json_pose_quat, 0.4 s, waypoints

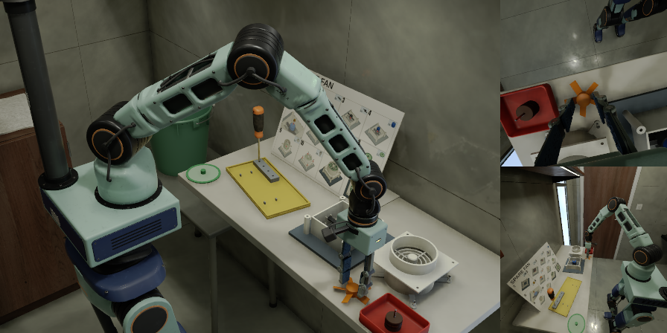R 384 -379 37, 0 0 -100, -2 100 0, 44. Base. Camera -381 -992 955, 51 67 -54, 80 -61 0
{"arm": {"position": [0.384, -0.379, 0.037], "rotation": [0.000, -0.012, 1.000, 0.001], "gripper": 0.044}, "base": [0.000, 0.000, 0.000]}

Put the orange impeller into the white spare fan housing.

{"arm": {"position": [0.384, -0.379, 0.035], "rotation": [0.001, -0.012, 1.000, 0.000]}}
